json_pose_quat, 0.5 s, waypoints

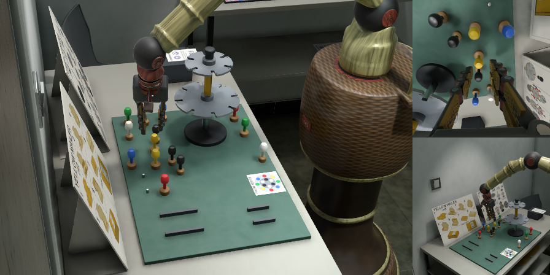R 719 36 122, -7 -25 -97, 96 -27 0, 34. Base. Camera 1055 1434 1146, -27 -76 -60, -95 31 4
{"arm": {"position": [0.719, 0.036, 0.122], "rotation": [0.078, 0.789, 0.600, -0.106], "gripper": 0.034}, "base": [0.000, 0.000, 0.000]}

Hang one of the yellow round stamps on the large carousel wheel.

{"arm": {"position": [0.710, 0.030, 0.087], "rotation": [0.079, 0.787, 0.603, -0.107]}}
